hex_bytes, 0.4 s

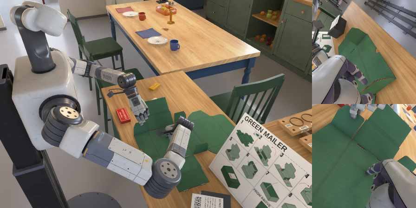R 59 907 883, 1 100 0, -31 0 95, 67, tips 17 -9 122, 15 102 125, 6 43 74, -10 40 66, -21 39 60. L -94 845 974, 20 98 7, -35 1 93, 8, tips 15 -30 124, 15 -63 126, 6 -44 75, -10 -40 66, -22 -39 60. Base. Camera 1700, -1 60 80, 100 2 0

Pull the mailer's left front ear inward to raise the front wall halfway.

80080080080080080074880080080080080080080080080080080080080080080080F7FB85D800800800EB0800800800800800800800800800800800800800800800800800800
